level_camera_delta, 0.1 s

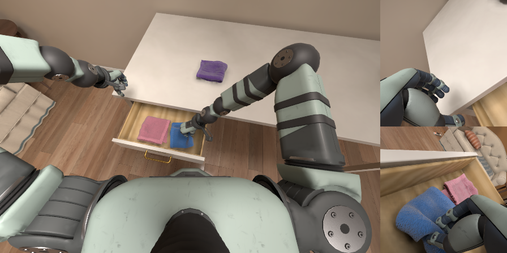R -10 659 244, 5 100 -2, -100 5 -2, 4, tips 13 23 105, 18 40 105, 3 40 106, -11 38 102. L -276 455 372, 0 100 -1, 0 -1 -100, 40, tips 13 -13 104, 18 -66 105, 4 -66 105, -10 -66 102. Base. Head 0 66. Camera 1396, 0 91 41, 100 0 0

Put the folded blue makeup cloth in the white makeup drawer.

R510510499502509498496t504537483i496479489m502489493r500500500 L500500500500500500501t500501500m500500500r500500500 B500500500
